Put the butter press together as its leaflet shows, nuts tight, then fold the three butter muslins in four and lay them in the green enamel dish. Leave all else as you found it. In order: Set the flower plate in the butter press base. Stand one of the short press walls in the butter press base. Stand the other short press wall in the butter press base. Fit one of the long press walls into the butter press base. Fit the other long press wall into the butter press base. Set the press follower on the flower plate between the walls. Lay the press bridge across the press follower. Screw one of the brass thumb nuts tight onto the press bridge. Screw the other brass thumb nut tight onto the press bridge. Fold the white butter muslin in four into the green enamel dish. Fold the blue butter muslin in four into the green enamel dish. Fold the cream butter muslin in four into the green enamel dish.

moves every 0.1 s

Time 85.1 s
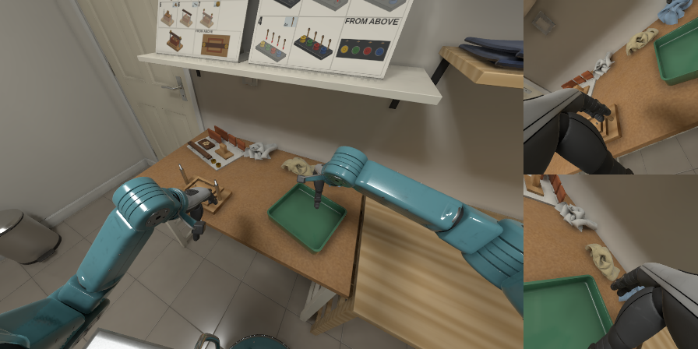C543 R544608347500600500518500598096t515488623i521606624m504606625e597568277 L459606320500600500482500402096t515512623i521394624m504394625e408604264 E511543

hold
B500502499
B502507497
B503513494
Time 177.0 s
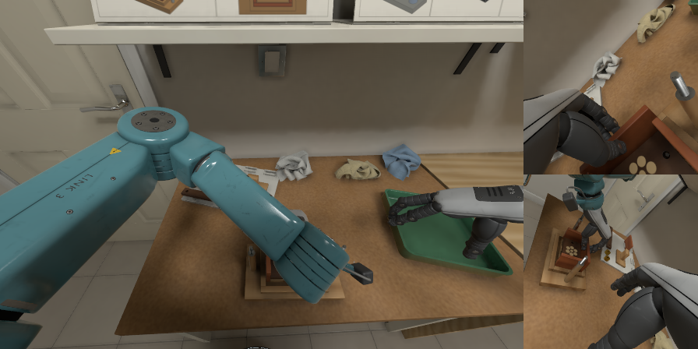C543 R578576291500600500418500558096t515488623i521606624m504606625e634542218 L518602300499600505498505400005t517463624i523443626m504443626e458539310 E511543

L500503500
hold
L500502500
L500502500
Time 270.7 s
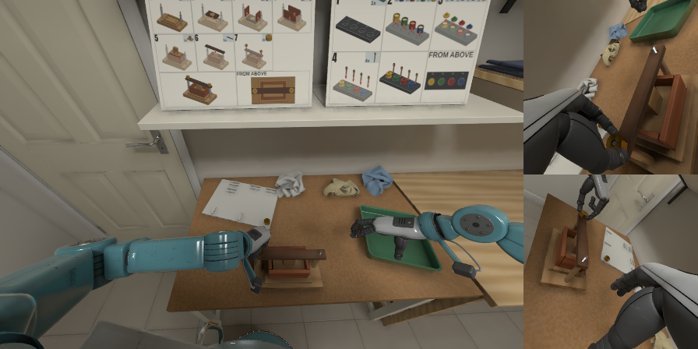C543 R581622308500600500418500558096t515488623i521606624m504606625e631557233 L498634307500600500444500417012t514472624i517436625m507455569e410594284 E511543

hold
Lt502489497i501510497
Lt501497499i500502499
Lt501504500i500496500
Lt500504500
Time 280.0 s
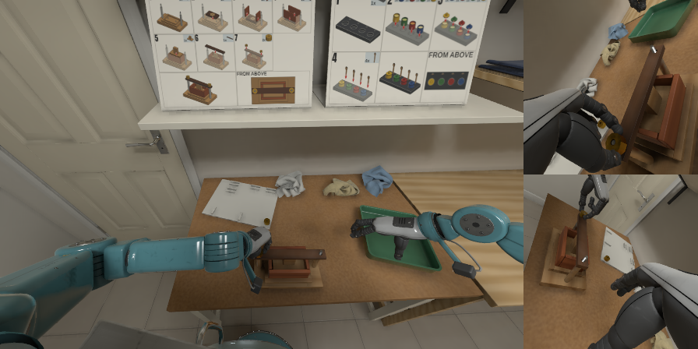C543 R581622308500600500418500558096t515488623i521606624m504606625e631557233 L498634307500600500444500417005t503469624i526441625m507456570e410594284 E511543

Lt497497500i504501500
Lt496500500i505497500
Lt496501500i505496500
Lt500503500i501494500
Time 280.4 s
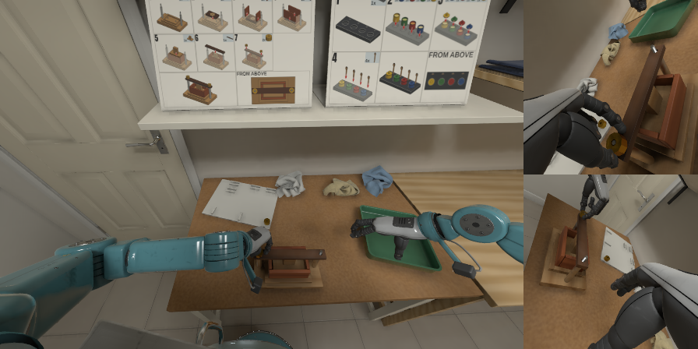C543 R581622308500600500418500558096t515488623i521606624m504606625e631557233 L498634307500600500444500417006t498469625i531441625m507456570e410594284 E511543

Lt507506500i493492500
Lt513507500i487492500
Lt515506499i486494500
Lt510501499i491500500
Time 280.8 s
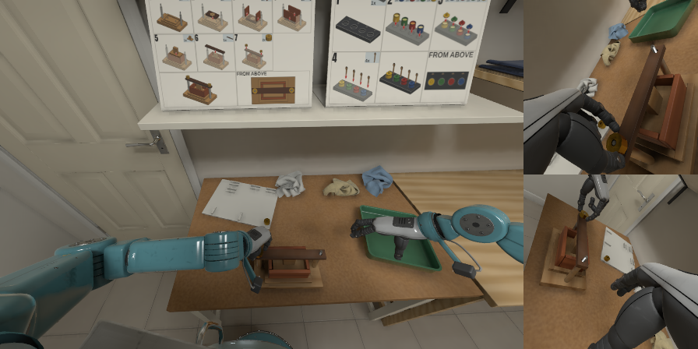C543 R581622308500600500418500558096t515488623i521606624m504606625e631557233 L498634307500600500444500417016t510475625i520432625m507456570e410594284 E511543

Lt505493499i496508499
Lt502487498i500514498
Lt498486498i501514497
Lt498488497i502513496
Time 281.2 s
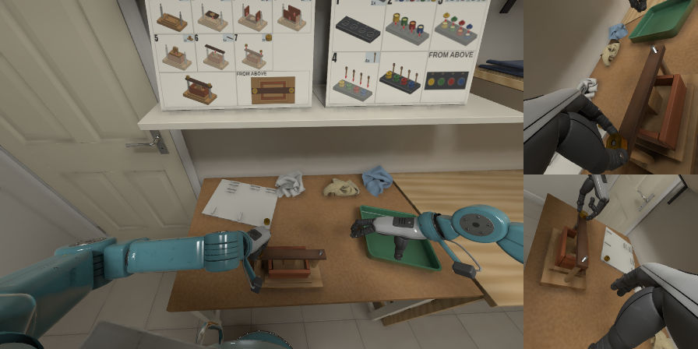C543 R581622308500600500418500558096t515488623i521606624m504606625e631557233 L498634307500600500444500417011t514472624i515435626m507456570e410594284 E511543

Lt498488497i503513496
Lt498487497i504513496
Lt496486497i504514496
Lt496485497i504514496
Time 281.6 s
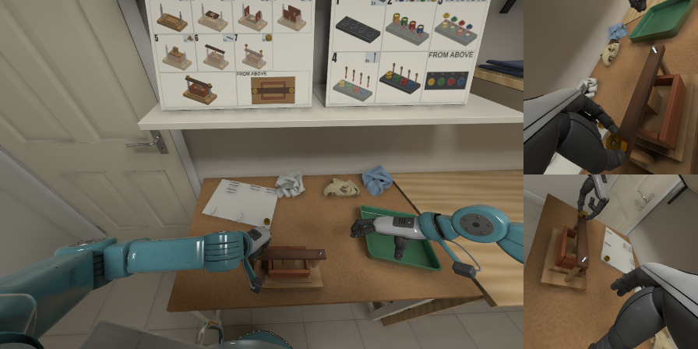C543 R581622308500600500418500558096t515488623i521606624m504606625e631557233 L498634307500600500444500417010t510472624i520437625m507456570e410594284 E511543

Lt497484497i503515496
Lt499483497i502515496
Lt501483498
Lt497496500i504502500
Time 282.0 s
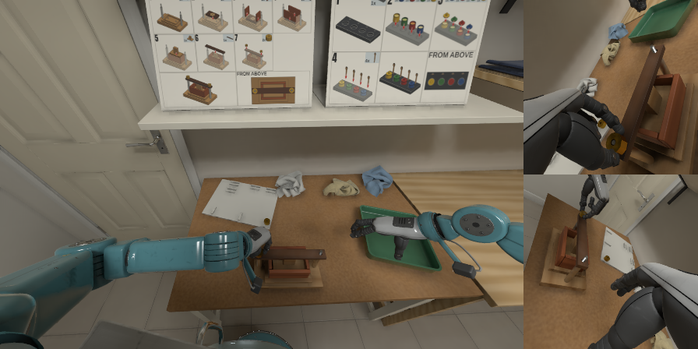C543 R581622308500600500418500558096t515488623i521606624m504606625e631557233 L498634307500600500444500417004t501468624i527442625m507456570e410594284 E511543

Lt497499500i504499500
Lt496501500i505497500
Lt498502500i502496500
Lt504505500i496493500
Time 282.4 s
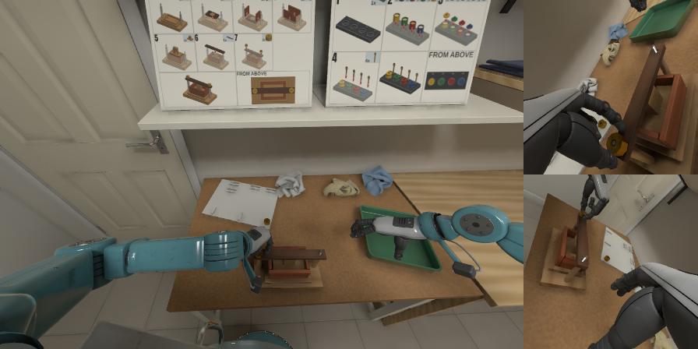C543 R581622308500600500418500558096t515488623i521606624m504606625e631557233 L498634307500600500444500417007t498470624i531438625m507456570e410594284 E511543

Lt511507500i489492500
Lt515507500i486493500
Lt513503500i489498500
Lt507496499i494505499
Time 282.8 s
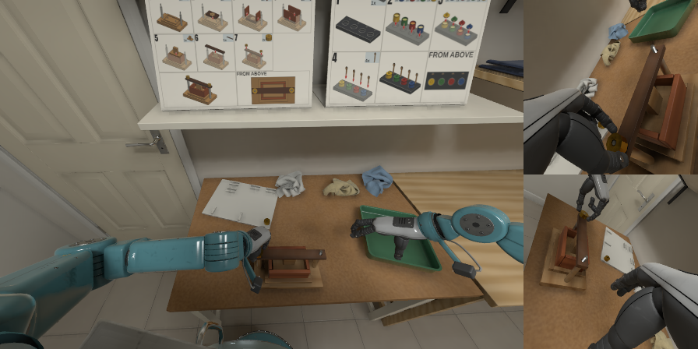C543 R581622308500600500418500558096t515488623i521606624m504606625e631557233 L498634307500600500444500417017t514476625i516432625m507456570e410594284 E511543

Lt503489498i499512498
Lt502485497i501515497
Lt498487497i502513497
hold
Lt497487497i504513496
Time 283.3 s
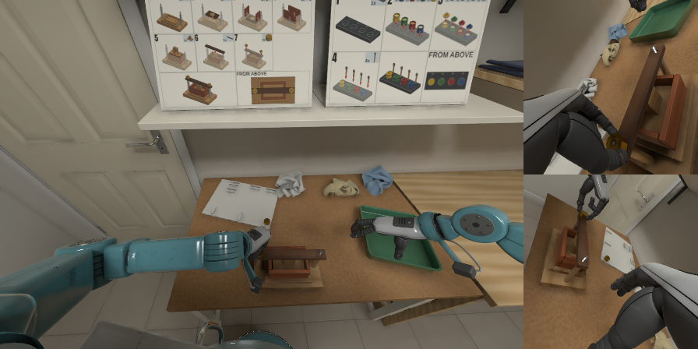C543 R581622308500600500418500558096t515488623i521606624m504606625e631557233 L498634307500600500444500417011t513473624i516436625m507456570e410594284 E511543

Lt497486497i504513496
Lt497485497i505514496
Lt497484497
Lt498483497i502514496
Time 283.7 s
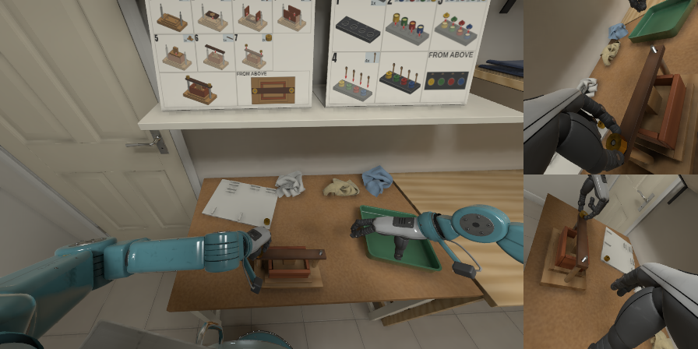C543 R581622308500600500418500558096t515488623i521606624m504606625e631557233 L498634307500600500444500417008t507471624i523439625m507456570e410594284 E511543

Lt500483498i501513497
Li500513497
Lt497497500i504500500
Lt496500500i505497500
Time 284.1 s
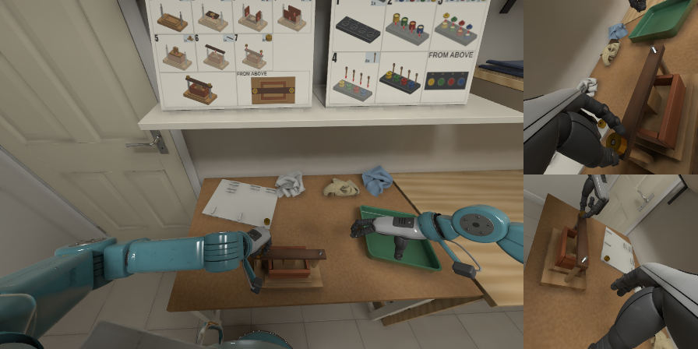C543 R581622308500600500418500558096t515488623i521606624m504606625e631557233 L498634307500600500444500417003t501468625i528443625m507456570e410594284 E511543

Lt496501500i504495500
Lt501504499i499494500
Lt508507499i492492500
Lt515508499i487492500
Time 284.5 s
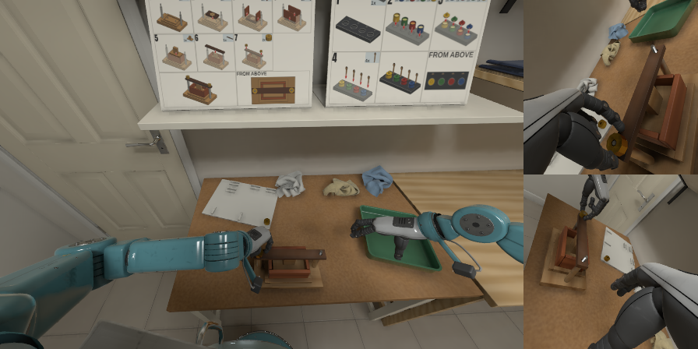C543 R581622308500600500418500558096t515488623i521606624m504606625e631557233 L498634307500600500444500417010t501471624i528436625m507456570e410594284 E511543

Lt514506500i487495500
Lt509499500i492502500
Lt504491499i497509499
Lt502485497i500514497
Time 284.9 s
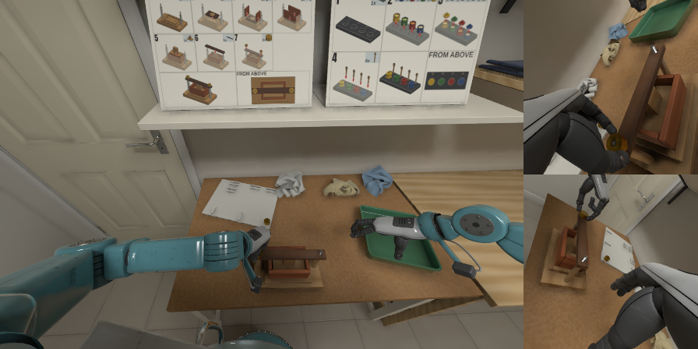C543 R581622308500600500418500558096t515488623i521606624m504606625e631557233 L498634307500600500444500417013t514474624i516434625m507456570e410594284 E511543

Lt499487497i502514496
Lt498488497
Lt498488497i504513496
Lt497487497
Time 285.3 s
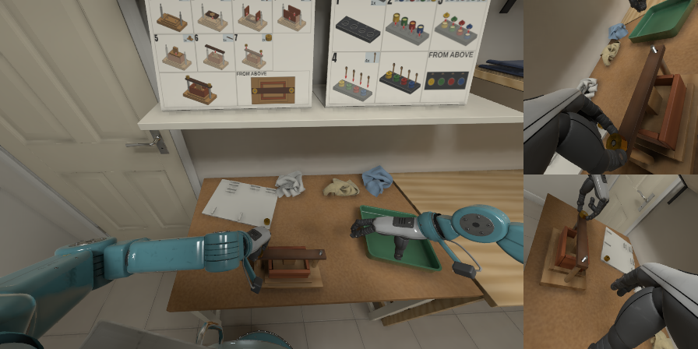C543 R581622308500600500418500558096t515488623i521606624m504606625e631557233 L498634307500600500444500417011t512472624i518436625m507456570e410594284 E511543

Lt497486497i504514496
Lt497485498i504514497
Lt498484498i504515497
Lt500483498
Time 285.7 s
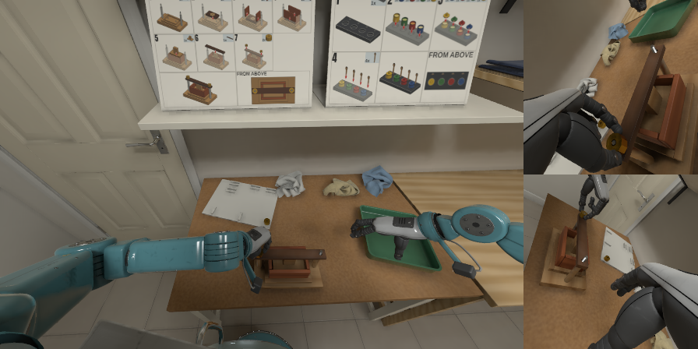C543 R581622308500600500418500558096t515488623i521606624m504606625e631557233 L498634307500600500444500417006t504470624i525440626m507456570e410594284 E511543

Li500514496
Lt497496500i503501500
Lt496499500i504498500
Lt496501500i504496500
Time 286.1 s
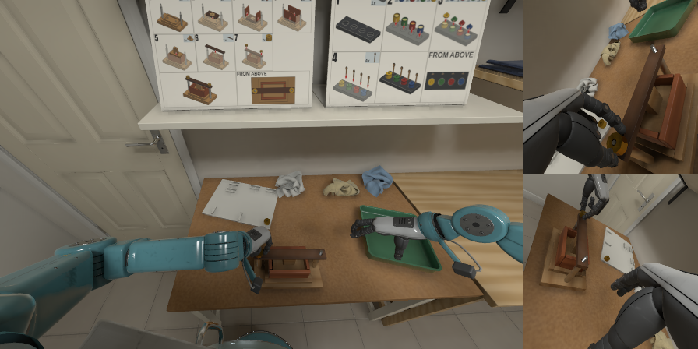C543 R581622308500600500418500558096t515488623i521606624m504606625e631557233 L497634307500600500444500417005t498468625i530441625m507456570e410594284 E511543

Lt499503500i501495500
Lt506506500i495493500
Lt513508500i488492500
Lt515507500i486494500
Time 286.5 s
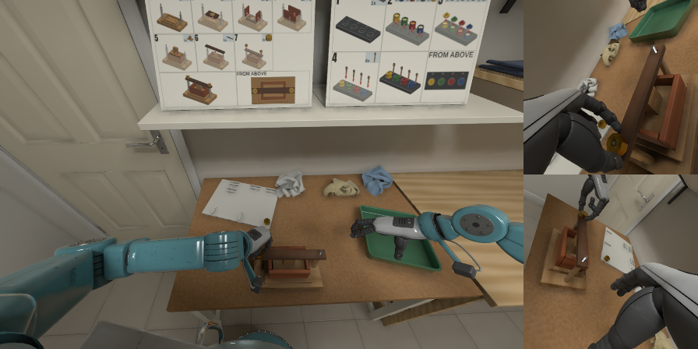C543 R581622308500600500418500558096t515488623i521606624m504606625e631557233 L498634307500600500444500417015t506474625i523433625m507456570e410594284 E511543

Lt511502499i489499499
Lt506494499i495507499
Lt503487498i500513498
Lt502485497i502514497
